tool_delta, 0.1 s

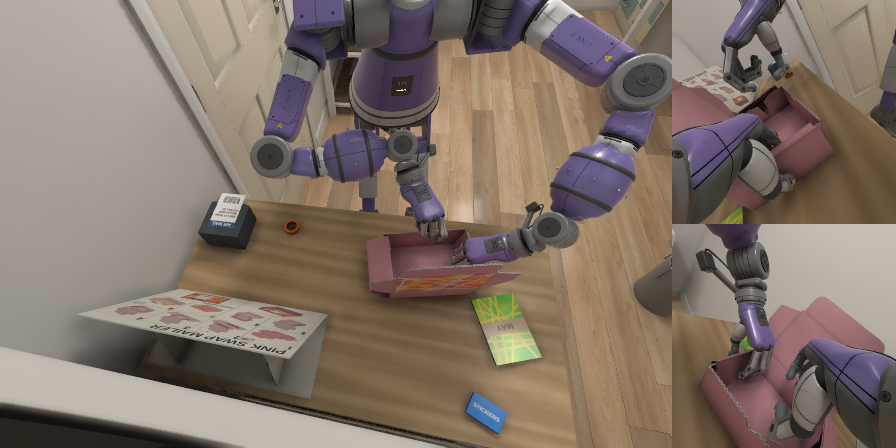R 156 719 410, 6 96 -27, 37 -27 -89, 22, tips 17 21 106, 17 72 108, 6 44 74, -10 40 66. L 258 801 365, -13 99 1, 99 13 -2, 19, tips 15 -33 123, 21 -67 125, 4 -67 124, -13 -66 121. Base. Camera 828, -8 84 53, 100 10 0

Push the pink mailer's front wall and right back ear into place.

R485489504507499517501t500500500i500499500m500500500r500500500 L500500500500500500485t501474489i499518494m500508497r500503499 B500500500
